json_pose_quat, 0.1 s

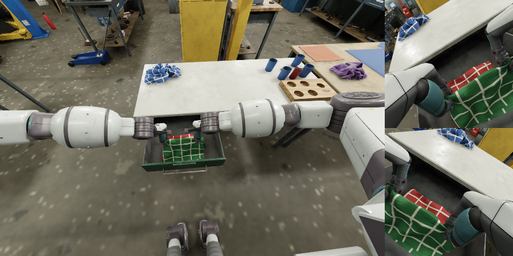R 542 -68 768, -23 7 -97, 97 4 -23, 0, tips 21 43 153, 30 60 154, 7 61 154. L 541 121 768, -23 -7 -97, -97 6 23, 0, tips 21 -46 153, 32 -64 155, 5 -62 153. Base. Camera 179 -6 1442, 55 -5 -83, -9 -100 0
{"right": {"position": [0.542, -0.068, 0.768], "rotation": [0.109, -0.691, -0.713, 0.054], "gripper": 0.000, "thumb": [0.021, 0.043, 0.153], "index": [0.030, 0.060, 0.154], "middle": [0.007, 0.061, 0.154]}, "left": {"position": [0.541, 0.121, 0.768], "rotation": [0.110, 0.684, -0.719, -0.054], "gripper": 0.000, "thumb": [0.021, -0.046, 0.153], "index": [0.032, -0.064, 0.155], "middle": [0.005, -0.062, 0.153]}, "base": [0.000, 0.000, 0.000]}

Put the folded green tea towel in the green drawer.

{"right": {"position": [0.569, -0.068, 0.750], "rotation": [0.099, -0.691, -0.714, 0.044], "gripper": 0.001, "thumb": [0.024, 0.074, 0.141], "index": [0.029, 0.041, 0.145], "middle": [0.007, 0.052, 0.149]}, "left": {"position": [0.568, 0.120, 0.749], "rotation": [0.101, 0.685, -0.720, -0.045], "thumb": [0.025, -0.076, 0.141], "index": [0.028, -0.043, 0.146], "middle": [0.006, -0.056, 0.150]}}
